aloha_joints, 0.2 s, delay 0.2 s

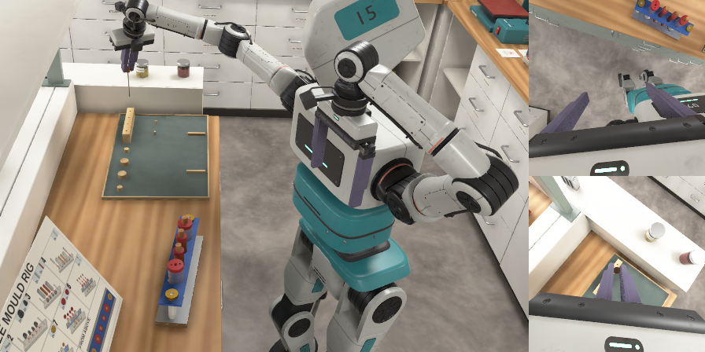R joints 133 81 -120 53 -112 89 -127, 362 -809 235, 4 -41 -91, -100 -10 0, 14. L joints 161 47 -104 104 -32 114 -115, 252 215 455, 0 0 -100, 0 -100 0, 128. Torso joints 399. Base. Camera 870 970 1169, -41 -69 -60, -88 47 7
[2.813, 0.812, -1.822, 1.824, -0.556, 1.985, -2.012, 1.00, 2.313, 1.407, -2.092, 0.932, -1.951, 1.557, -2.218, 0.11, 0.399, 0.000, 0.000, 0.000]

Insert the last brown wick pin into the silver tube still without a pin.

[2.813, 0.813, -1.822, 1.824, -0.556, 1.985, -2.013, 1.00, 2.392, 1.522, -1.993, 1.388, -1.994, 1.758, -2.146, 0.00, 0.399, 0.000, 0.000, 0.000]
